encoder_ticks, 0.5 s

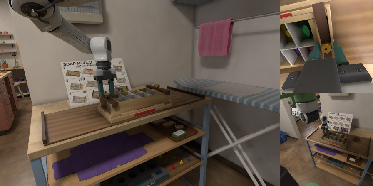R joints -71 83 115 111 -74 -69 134, 677 102 961, 0 0 -100, -2 100 0, 39. Torso joints 568. Base. Camera -55 347 1162, 83 -49 -26, -52 -85 -5
1238,2998,3360,3316,1209,1260,3575,39,568,0,0,2048

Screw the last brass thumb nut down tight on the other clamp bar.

1206,2935,3311,3319,1247,1188,3101,39,568,0,0,2048
